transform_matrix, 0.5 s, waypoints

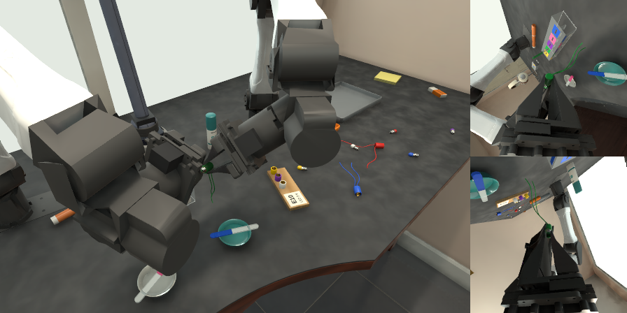R 289 -7 131, -45 86 -23, -88 -39 28, 9. L 276 28 128, -38 -72 -58, 70 19 -69, 13. Camera 623 -146 447, -66 43 -61, 54 84 0
right matrix: -0.149 -0.879 -0.453 0.289 -0.326 -0.389 0.862 -0.007 -0.934 0.276 -0.228 0.131; gripper: 0.009
left matrix: -0.609 0.698 -0.377 0.276 0.663 0.188 -0.724 0.028 -0.435 -0.691 -0.578 0.128; gripper: 0.013

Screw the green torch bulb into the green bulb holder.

right matrix: -0.832 -0.316 -0.455 0.287 -0.502 0.081 0.861 -0.006 -0.236 0.945 -0.226 0.132; gripper: 0.004
left matrix: -0.610 0.697 -0.378 0.275 0.664 0.189 -0.724 0.028 -0.433 -0.692 -0.578 0.128; gripper: 0.003
